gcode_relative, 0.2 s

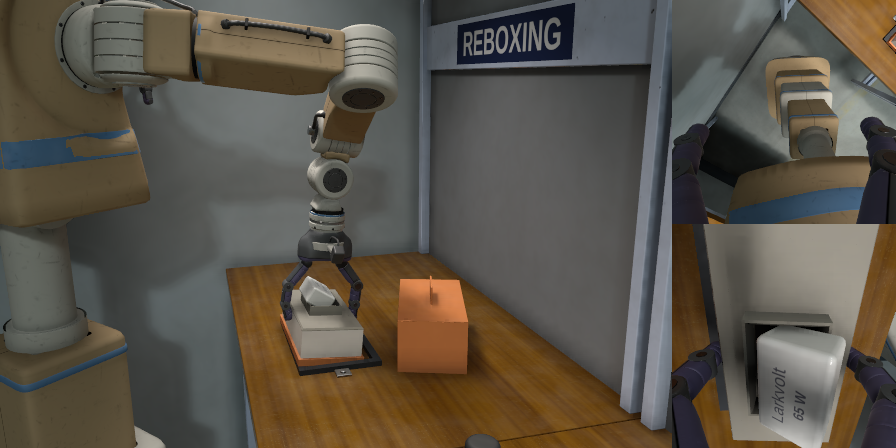R 313 -334 59, -7 6 -100, -77 64 10, 96, tips 0 -57 147, 0 56 147. L 265 100 424, 0 0 -100, 0 -100 0, 126, tips 0 75 146, 0 -74 147. Base. Camera -473 -967 459, 77 59 -24, 60 -80 -2

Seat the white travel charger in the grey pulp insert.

T1 G91 G1 X3.0 Y-2.7 Z0.4 A0.0 B0.0 C0.0 S80.3
T1 M100 (thumb) 0.0 4.1 0.1
T1 M100 (index) 0.0 -2.9 0.2
